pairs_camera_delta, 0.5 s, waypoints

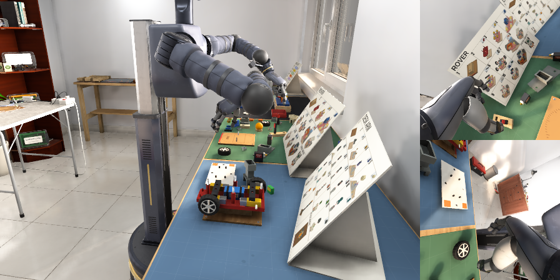R 61 -56 1175, -20 76 62, -82 21 -53, 71, tips 15 4 125, 24 90 126, 6 90 125, -10 40 66, -22 39 60. L 311 -187 1359, 0 94 33, -77 -21 61, 53, tips 15 0 124, 15 -93 125, 6 -44 74, -10 -40 66, -22 -39 59. Base. Camera 1216, 0 -94 -33

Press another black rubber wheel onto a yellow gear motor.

R: position x=+2 y=+67 z=+45 rotation rx=+0.7 ry=-10.3 rz=-1.0 grip=+1 thumb thumb_x=+0 thumb_y=+0 thumb_z=+0 index index_x=+0 index_y=+0 index_z=+0 middle middle_x=+0 middle_y=+1 middle_z=+0 ring ring_x=+0 ring_y=+0 ring_z=+1 little little_x=+0 little_y=+0 little_z=+0 | L: position x=+0 y=+0 z=+0 thumb thumb_x=+0 thumb_y=+0 thumb_z=+0 index index_x=+0 index_y=+0 index_z=+1 middle middle_x=+0 middle_y=+0 middle_z=+0 ring ring_x=+0 ring_y=+0 ring_z=+0 little little_x=+0 little_y=+0 little_z=+0 | base forward=+0 left=+0 turn_left=+0.0
